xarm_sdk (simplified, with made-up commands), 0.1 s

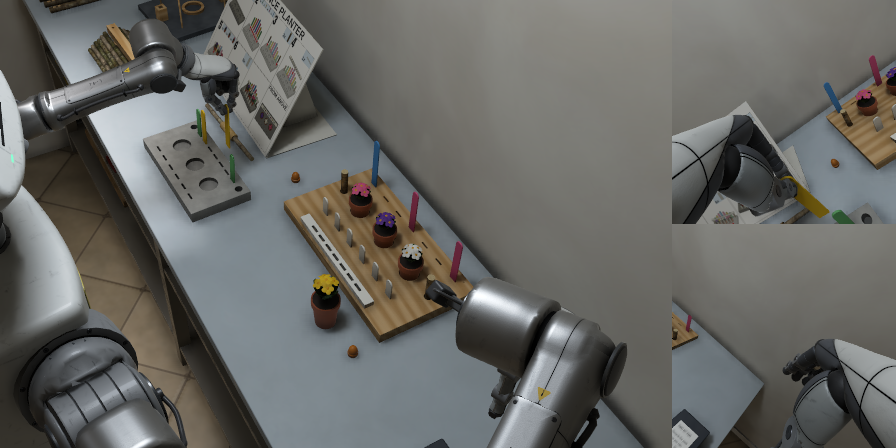R 495 -458 515, 0 0 -100, 100 0 0, 104, tips 9 -10 133, 25 112 135, 7 113 135, -11 113 131. L 647 479 224, 11 -1 -99, -99 12 -11, 0, tips 18 -44 133, 18 -56 135, 7 -48 68, -11 -47 60. Base. Camera -15 -723 1327, 43 53 -73, 79 -61 2
right.set_servo_cartesian([495.2, -458.1, 515.4, -179.9, -0.1, 90.0])
right.set_gripper_position(850)
right.move_thumb(8.8, -10.0, 133.1)
right.move_index(24.9, 112.2, 134.9)
right.move_middle(6.5, 112.7, 135.3)
right.move_ring(-11.4, 113.1, 131.4)
left.set_servo_cartesian([646.9, 479.3, 223.8, -173.8, 0.0, -97.0])
left.set_gripper_position(0)
left.move_thumb(17.6, -44.3, 133.3)
left.move_index(18.1, -56.4, 135.3)
left.move_middle(6.6, -48.3, 68.0)
left.move_ring(-10.7, -47.1, 60.1)
base.move(0.0, 0.0, 0.0)

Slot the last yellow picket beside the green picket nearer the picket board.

right.set_servo_cartesian([495.6, -458.2, 515.3, -179.9, -0.1, 89.9])
left.set_servo_cartesian([639.3, 496.5, 182.0, -174.0, 0.1, -96.8])
left.move_thumb(22.5, -84.6, 109.6)
left.move_index(26.7, -15.7, 107.6)
left.move_middle(6.6, -48.2, 67.9)
left.move_ring(-10.7, -47.2, 60.1)
